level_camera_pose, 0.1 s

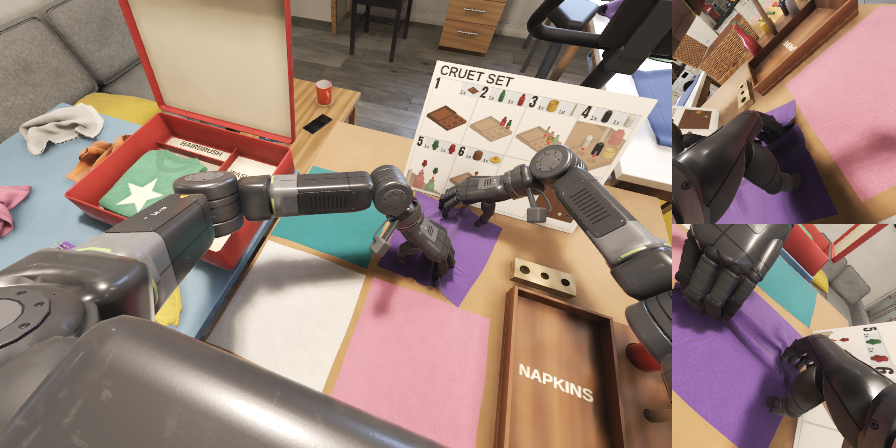R 301 592 405, 1 100 0, -92 1 38, 63, tips 15 9 124, 21 84 125, 4 90 126, -13 85 122, -28 87 109. L 177 593 279, -1 100 0, -92 -1 39, 59, tips 15 -10 124, 21 -84 125, 4 -84 125, -12 -85 122, -28 -87 109. Base. Head 20 54. Camera 608, -1 84 55, 100 1 0
R575648351501600500408501538063t500500500i500500500m500500500r500500500l500500500 L544648320499600500408499539059t500500500i500500500m500500500r500500500l500500500 B500500500 E500500

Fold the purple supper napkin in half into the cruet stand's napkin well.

R576649351502600499408502538057m501487499 L544649320498600501408498539057i500499500m500506500l501500500 E499500
